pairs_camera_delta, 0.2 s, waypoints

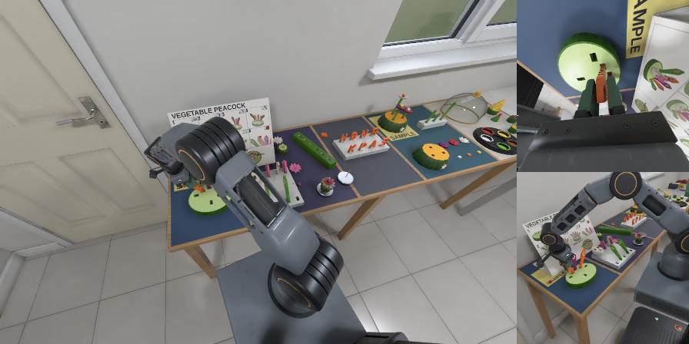R -257 39 771, 26 55 80, -25 -76 60, 16. Base. Head -24 52. Camera 1496, 0 -62 -78

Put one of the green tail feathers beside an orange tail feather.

position x=-2 y=-14 z=-17 rotation rx=+0.0 ry=+0.3 rz=+0.4 | base forward=+0 left=+0 turn_left=+0.0 | head pan=+0.2 tilt=-0.1
